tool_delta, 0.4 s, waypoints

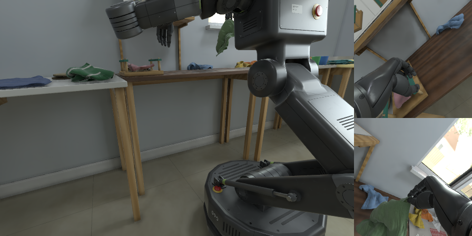R 358 -272 1305, -10 91 41, -23 -42 88, 0, tips 17 41 125, 22 53 126, 4 46 126, -13 47 122, -27 49 110. L -46 -94 988, -6 98 20, 25 21 -94, 25, tips 15 -27 125, 21 -67 125, 4 -67 125, -13 -67 122, -27 -69 109. Base. Camera 848, -1 32 95, 100 3 0

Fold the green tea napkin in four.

R446530516500495512500t500523490i497482493m501495497r500500500l500500500 L500500500500500500501i500500500m500500500r500500500l500500500 B500500500
